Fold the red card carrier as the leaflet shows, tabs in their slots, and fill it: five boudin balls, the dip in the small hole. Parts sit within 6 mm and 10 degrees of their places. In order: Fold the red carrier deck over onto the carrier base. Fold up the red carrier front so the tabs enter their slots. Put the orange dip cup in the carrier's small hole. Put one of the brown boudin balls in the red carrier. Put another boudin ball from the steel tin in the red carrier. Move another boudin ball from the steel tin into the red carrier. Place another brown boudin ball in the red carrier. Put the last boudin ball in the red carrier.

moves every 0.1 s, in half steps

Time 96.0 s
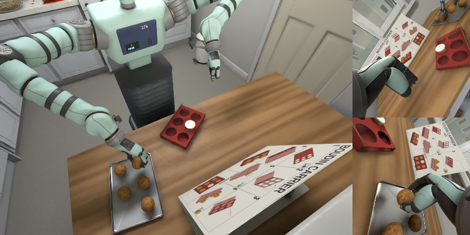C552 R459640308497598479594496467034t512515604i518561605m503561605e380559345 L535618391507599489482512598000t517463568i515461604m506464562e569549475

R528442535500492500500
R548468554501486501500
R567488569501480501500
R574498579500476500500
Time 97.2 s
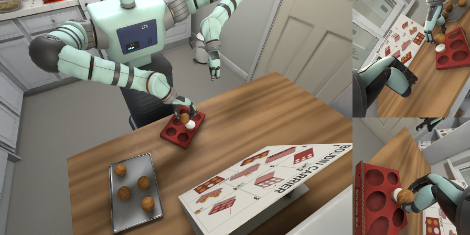C552 R505635355506598480599497516034t512515604i518561605m503561605e415556346 L535618392507599489482512598000t517463568i515461604m506464562e569549475

R568502576500478500500e583504526
R551516560501484499500e566516521
R532532536500490497500
R513542518500494497500
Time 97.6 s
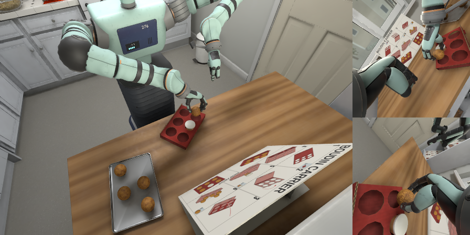C552 R516641367508598481596497527034t512515604i518561605m503561605e429559350 L535618392507599489482512598000t517463568i515461604m506464562e569549475

R500544506
R497538500
R497528500
R497514500
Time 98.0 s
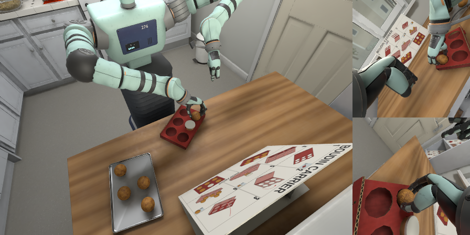C552 R516649367509598481596497527034t512515604i518561605m503561605e430567349 L535618392507599489482512598000t517463568i515461604m506464562e569549475

hold
hold
hold
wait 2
R494496500
